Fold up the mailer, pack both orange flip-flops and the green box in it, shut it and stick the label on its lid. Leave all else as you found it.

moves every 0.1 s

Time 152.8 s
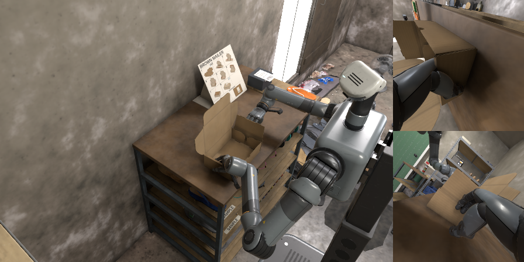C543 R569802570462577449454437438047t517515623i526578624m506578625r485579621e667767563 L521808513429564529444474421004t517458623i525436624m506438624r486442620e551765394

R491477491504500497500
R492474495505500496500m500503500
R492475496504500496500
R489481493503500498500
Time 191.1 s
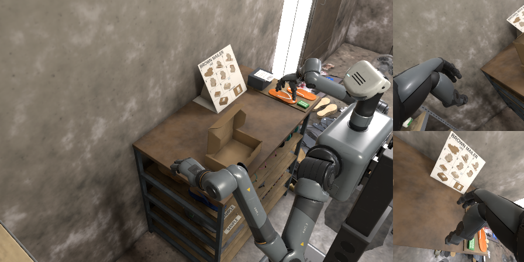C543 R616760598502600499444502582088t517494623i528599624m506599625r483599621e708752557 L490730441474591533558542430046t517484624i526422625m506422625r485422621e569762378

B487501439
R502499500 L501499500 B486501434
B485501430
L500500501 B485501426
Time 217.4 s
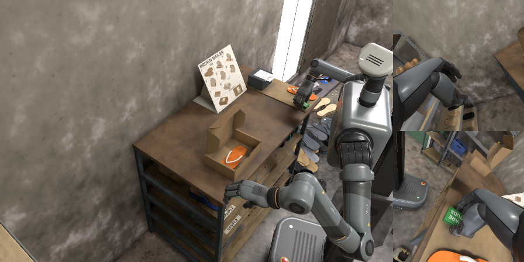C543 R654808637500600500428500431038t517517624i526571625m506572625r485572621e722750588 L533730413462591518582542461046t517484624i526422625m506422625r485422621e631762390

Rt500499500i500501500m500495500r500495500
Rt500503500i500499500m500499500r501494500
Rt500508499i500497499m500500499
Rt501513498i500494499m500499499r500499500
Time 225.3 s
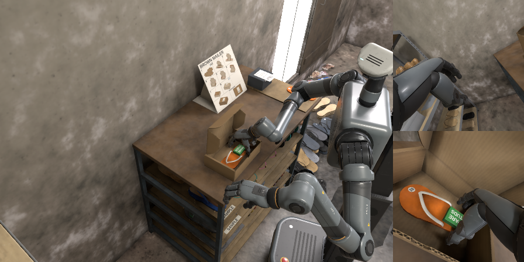C543 R552807545500600500421500561088t516495624i528598625m506599625r483599621e634757598 L533730413462591518582542461046t517484624i526422625m506422625r485422621e631762390

hold
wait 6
R500495500
R501486500
R502474499
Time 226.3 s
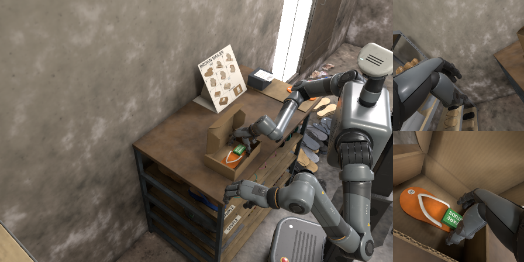C543 R553803545500600500421500561088t516495624i528598625m506599625r483599621e633757598 L533730413462591518582542461046t517484624i526422625m506422625r485422621e631762390

R503461496
R510457487500500499500e488491499
R520462471
R531472473502500495500
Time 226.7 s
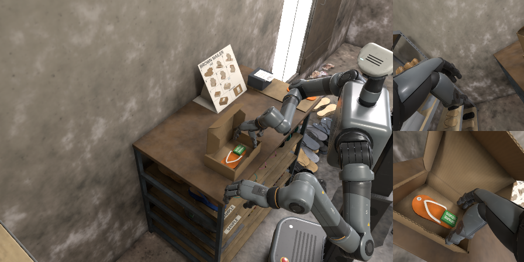C543 R559786537501600500421501561088t516495624i528598625m506599625r483599621e629754597 L533730413462591518582542461046t517484624i526422625m506422625r485422621e631762390

R540481497504500489500e497493503
R544489523504500485500e507472527
R543495543503500482500e519464539
R538498553499498483500e538469541
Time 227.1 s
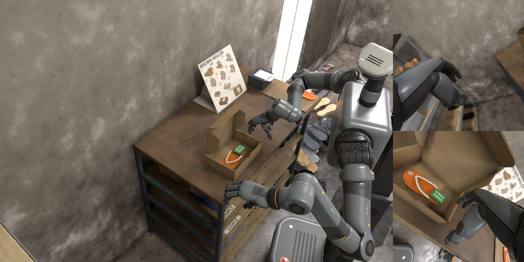C543 R578781549523597504422516561088t516495624i528598625m506599625r483599621e632746606 L533730413462591518582542461046t517484624i526422625m506422625r485422621e631762390

R531499555493495486500e556472540
R523499554489491492500e569471534
R513499553488489500500e576477523
R506499554487488505500e574472513
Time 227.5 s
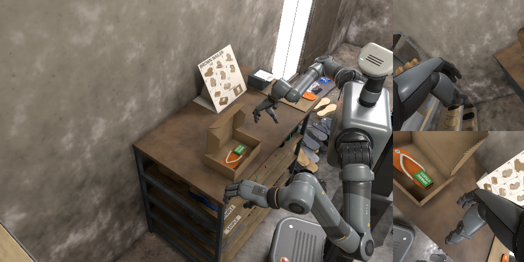C543 R587781572530595492416530545088t516495624i528598625m506599625r483599621e662734620 L533730413462591518582542461046t517484624i526422625m506422625r485422621e631762390

R504499546490489507500
R505498531495492506500
R507499519498495505500
R508499516499496505500
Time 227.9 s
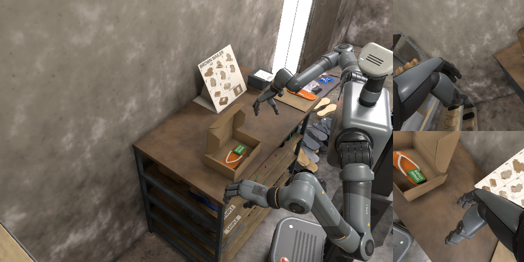C543 R589781584524596488409526533088t516495624i528598625m506599625r483599621e682719622 L533730413462591518582542461046t517484624i526422625m506422625r485422621e631762390

R509499517499496504500
R510500518498496504500
R509500518498496504500
R507500516498496504500e490417478
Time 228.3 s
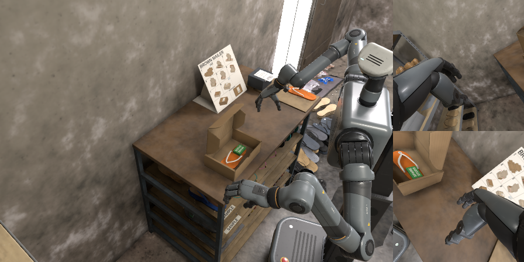C543 R593781593518598487406521526088t516495624i528598625m506599625r483599621e689698618 L533730414462591518582542461046t517484624i526422625m506422625r485422621e631762390

R507500514498496504500e480418471
R510499517499495505500e485440470
R523498526499491507500e494452467
R538498535499487508500
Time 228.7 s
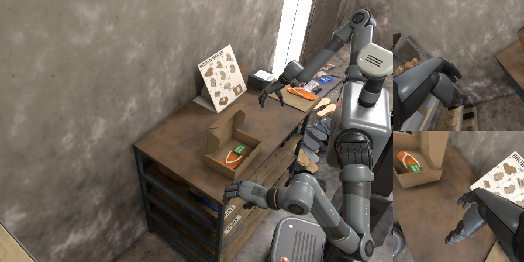C543 R601780603511599487402513514088t516495624i528598625m506599625r483599621e683669605 L532731413462591518582542461046t517484624i526422625m506422625r485422621e631762390

R546497539499484509500
R549497540501481509500e508487484
R550498540503479507500e512498495
R548500538504477505500e506502500
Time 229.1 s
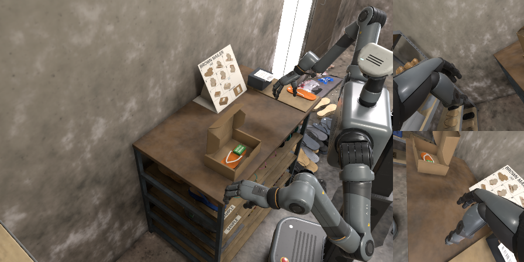C543 R622779620502600492401500484088t516495624i528598625m506599625r483599621e687662597 L533730413462591518582542461046t517484624i526422625m506422625r485422621e631762390

R545501538505477503500
R542500540505477501500
R539500543504477501500
R536502548502477500500
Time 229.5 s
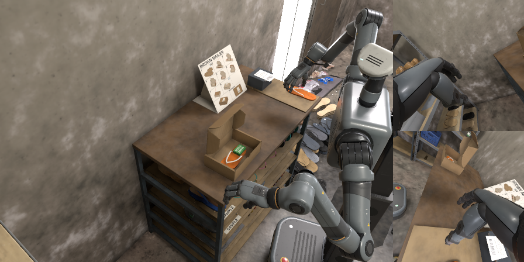C543 R641779639500600500413499450088t516495624i528598625m506599625r483599621e686665600 L533730413462591518582542461046t517484624i526422625m506422625r485422621e631763390

R534507550501478499500
R530517546500481500500
R525527539500484500500
R519536529500487499500
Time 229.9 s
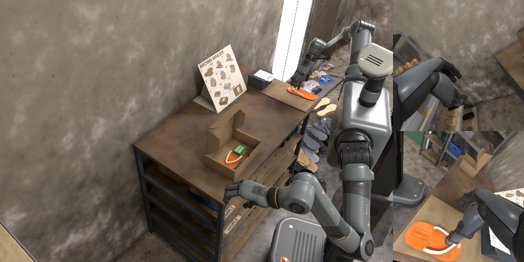C543 R653786656500600499429499430088t516495624i528598625m506599625r483599621e689683612 L533730413462591518582542461046t517484624i526422625m506422625r485422621e631763390

R514539521501491499500
R510536516501493500500
R507527512501495500500
R503514507501498500500
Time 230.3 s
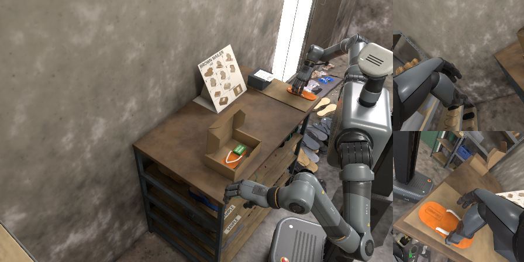C543 R658802664500600499438500421088t516495624i528598625m506599625r483599621e694705618 L533730413462591518582542461046t517484624i526422625m506422625r485422621e631763390

R500503502
hold
hold
hold
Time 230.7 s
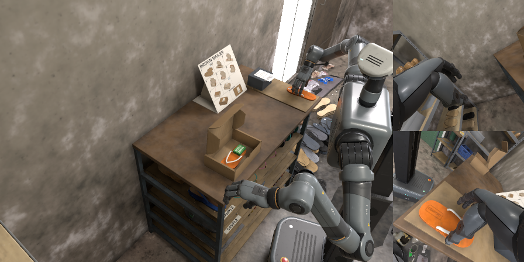C543 R658802664500600500438500421088t516495624i528598625m506599625r483599621e694706618 L533730413462591518582542461046t517484624i526422625m506422625r485422621e631763390

R504503500500501500500
R507507499
R505510499500501500500
R502512500
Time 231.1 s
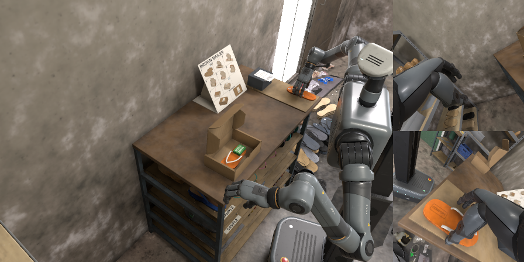C543 R660805664500600500437500422088t516495624i528598625m506599625r483599621e694707618 L533730413462591518582542461046t517484624i526422625m506422625r485422621e631763390

R500512500
R499510500
R500507500
R500504500
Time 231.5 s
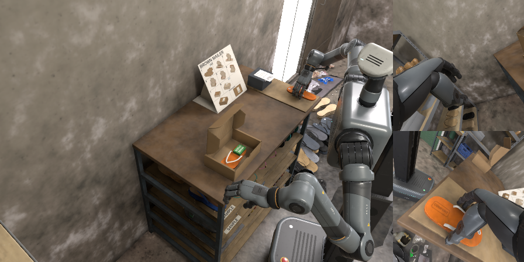C543 R660809664500600500437500422088t516495624i528598625m506599624r483599621e694711618 L533730413462591518582542461046t517484624i526422625m506422625r485422621e631762390

hold
Rm500501500
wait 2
R500502500t501502500i500497500m500496501r500498500
R500500500t501505500i500495500m500494501r500496500
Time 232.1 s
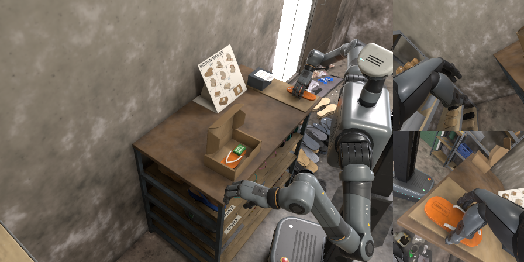C543 R660809664500600500437499422085t517496624i528597625m506598624r483598621e694712618 L533730413462591518582542461046t517484624i526422625m506422625r485422621e631763390

Rr500496500
Rt500504500i500495500m500495500r500496500
Rt500504500i500495500m500495500r500496500
Rt500504500i500495500m500495500r500496500
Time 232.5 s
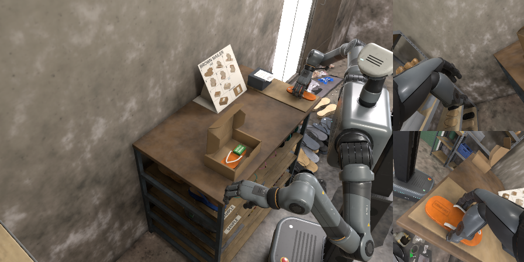C543 R660809663500600500437500422075t517501624i528590625m506596624r483593621e694711618 L533730413462591518582542461046t517484624i526422625m506422625r485422621e631763390

Rt500504500i500495500m500495500r500495500
Rt500504500i500495500m500495500r500495500
Rt500499500i500499500m500495500r500495500
Rm500495500r500501500
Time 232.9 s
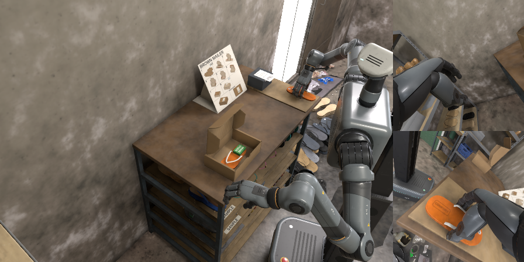C543 R660809664500600500437500422071t517503624i527588625m506592624r484589621e694711618 L533730413462591518582542461046t517484624i526422625m506422625r485422621e631763390

Ri500501500m500495500r500501500
Rm500495500
Rm500495500
Rm500495500
Rm500500501
Rt500506500i500497500m500499500
Rt500511500i500494500m500498500r500499500
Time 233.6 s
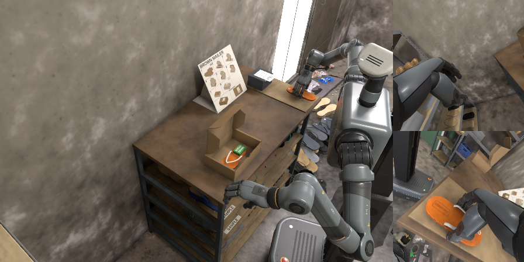C543 R660808664500600500437500422071t517501624i527589625m506588624r484590621e694711618 L533730413462591518582542461046t517484624i526422625m506422625r485422621e631762390

Rt500514500i499492500m500496500r500498500
Rm500495500
R500500500t500513500i499491500m500493500
R500492500i499491500m500492500r500498500
R499482499t501513500
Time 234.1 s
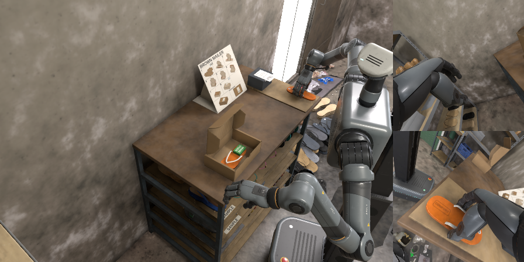C543 R660807664500600500437500422064t516505624i527585625m506587625r484588621e694710618 L533730413462591518582542461046t517484624i526422625m506422625r485422621e631763390

R493469495r500498500
R486460489500501500500
R478458482500504500500
R470464476499508500500
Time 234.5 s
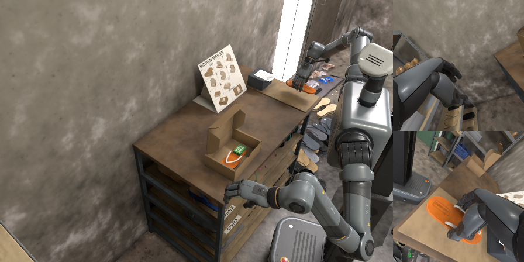C543 R654792659500600501435501424062t517507624i527584625m506585625r484586621e691691615 L533730413462591518582542461046t517484624i526422625m506422625r485422621e631762390

R462477471499514500500r500498500
R456489467500519500500
R453496464500522500500
R452498462499524501500
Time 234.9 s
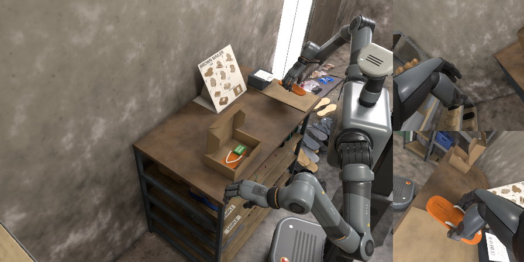C543 R635785645501600501417501444061t517507624i527584625m506585625r484585621e686676609 L533730413462591518582542461046t517484624i526422625m506422625r485422621e631763390

R451499462499524501500
R451500462500524501500
R451500463500524501500t502513500i499492500m500494499r500498500
R451500463500524501500
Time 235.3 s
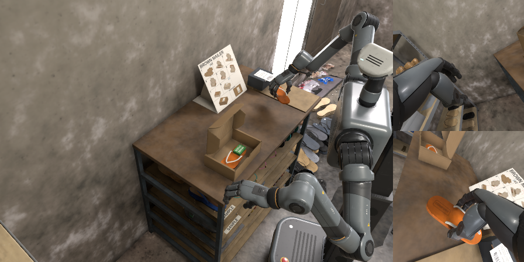C543 R614785629501600500402501478061t517507624i527584625m506585625r484585621e687672606 L533730413462591518582542461046t517484624i526422625m506422625r485422621e631762390

R453499461500523501500
R456499457500522500500
R459499454500521499500
R461498453499520499500
